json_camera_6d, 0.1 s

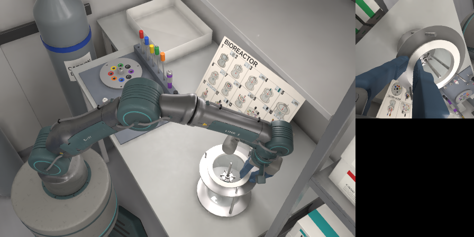R 219 179 1165, -20 51 84, -88 -47 7, 16. Base. Camera 1223, 0 -60 -80
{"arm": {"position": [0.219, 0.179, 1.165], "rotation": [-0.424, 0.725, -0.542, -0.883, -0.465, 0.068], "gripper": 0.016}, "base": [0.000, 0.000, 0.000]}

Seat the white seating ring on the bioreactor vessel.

{"arm": {"position": [0.219, 0.180, 1.166], "rotation": [-0.424, 0.725, -0.543, -0.882, -0.467, 0.066], "gripper": 0.008}, "base": [0.000, 0.000, 0.000]}
